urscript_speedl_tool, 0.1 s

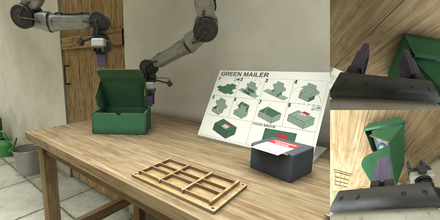R -274 -3 1092, 0 100 0, 8 0 100, 0. L -76 186 1209, 0 100 0, -8 0 -100, 60. Base. Camera 291, 0 18 98, 100 0 0

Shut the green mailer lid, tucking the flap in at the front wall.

speedl(in_tool([-0.185, 0.008, -0.004, 0.00, 0.00, 0.00]), a=5) # right
rq_move(255) # right
speedl(in_tool([-0.134, 0.023, 0.049, 0.00, 0.00, 0.00]), a=5) # left
rq_move(91) # left
set_base([0.000, 0.000, 0.00])
